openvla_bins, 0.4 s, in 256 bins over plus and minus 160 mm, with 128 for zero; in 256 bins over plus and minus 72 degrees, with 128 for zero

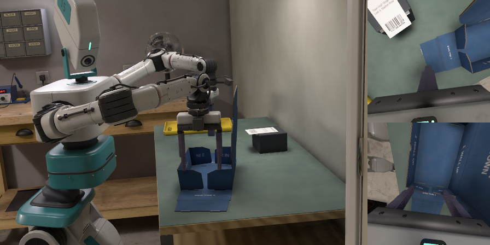R 55 133 1467, 6 97 23, 99 -3 -13, 98. L 107 40 1839, 8 98 17, -31 18 -93, 0. Base. Camera 548, -7 -97 -23

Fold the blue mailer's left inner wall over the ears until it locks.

128 128 128 128 128 128 196 137 156 149 131 119 127 1 128 128 128
